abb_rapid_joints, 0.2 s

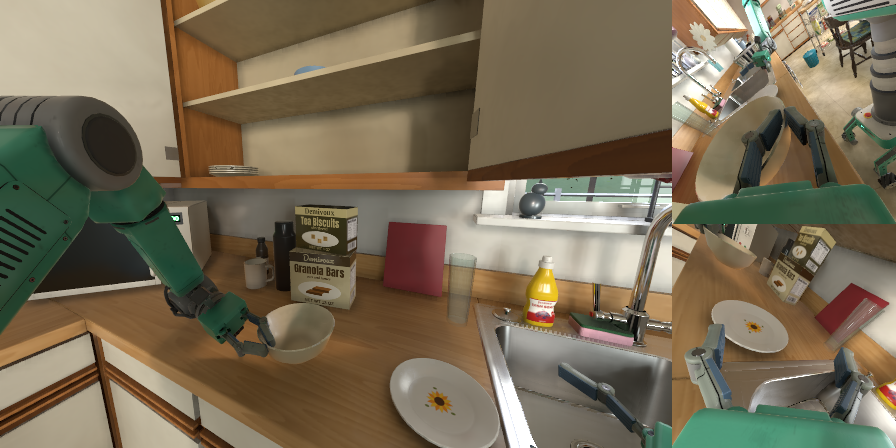R joints 135 35 18 130 110 -49 -25, 480 -123 83, 52 85 -7, 83 -47 31, 116. L joints 143 19 -21 109 54 -95 3, 407 289 103, -11 -98 -19, -91 17 -37, 4. Torso joints 233. Base. Camera 129 37 379, 91 39 -17, 39 -92 0
T_ROB_R: MoveAbsJ [135.1,35.2,18.1,130.3,109.7,-48.7,-25.3], vmax, fine, tool0;
T_ROB_R: g_MoveTo 116.0;
T_ROB_L: MoveAbsJ [142.8,18.8,-20.6,109.0,54.3,-94.9,3.0], vmax, fine, tool0;
T_ROB_L: g_MoveTo 4.5;
Set_torso [232.7];
Set_base [0.0,0.0,0.0];

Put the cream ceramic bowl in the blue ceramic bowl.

T_ROB_R: MoveAbsJ [135.1,35.2,18.1,130.4,109.7,-48.7,-25.3], vmax, fine, tool0;
T_ROB_L: MoveAbsJ [144.5,18.3,-22.0,109.2,55.3,-95.8,4.3], vmax, fine, tool0;
T_ROB_L: g_MoveTo 0.0;
